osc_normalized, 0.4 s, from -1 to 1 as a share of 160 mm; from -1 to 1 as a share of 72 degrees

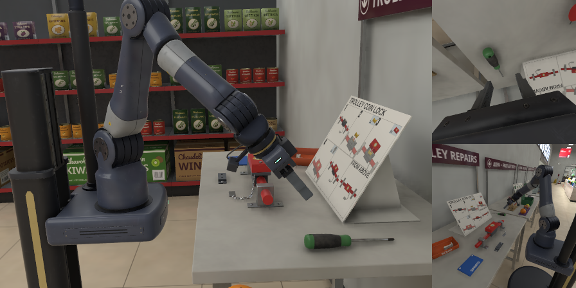R 513 -272 129, 62 4 -78, -7 100 0, 52. Base. Camera 317 -1100 432, 1 97 -23, 100 -2 -4

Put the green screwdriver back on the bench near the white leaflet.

done
